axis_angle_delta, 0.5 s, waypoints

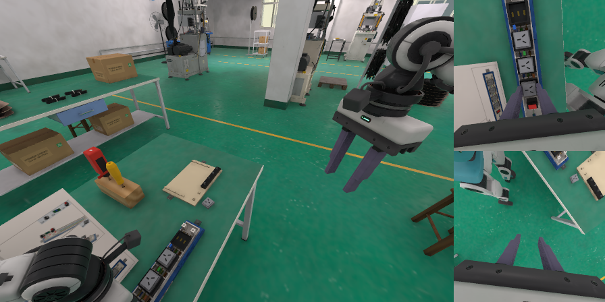R 351 -340 1107, 0 0 -100, 100 0 0, 48. L 293 187 859, 0 0 -100, -66 -75 0, 37. Base. Camera 154 -21 1391, 77 -19 -61, -24 -97 0

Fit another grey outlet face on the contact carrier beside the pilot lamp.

left position: 0.0 0.0 -0.9; rotation: -0.88 0.03 0.48 0.6; gripper: 2.7
base: 0.0 0.0 0.0
